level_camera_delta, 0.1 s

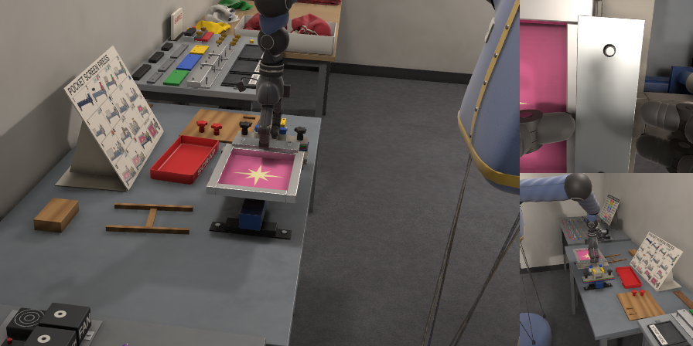R 52 669 1643, 0 100 -1, 14 1 99, 51, tips 0 -37 162, 15 37 163, -15 36 163. Base. Camera 801, 2 42 91, 100 -5 0

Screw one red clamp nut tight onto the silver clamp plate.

R500481501500500500499t500501501i500500500m500501500 B500500500
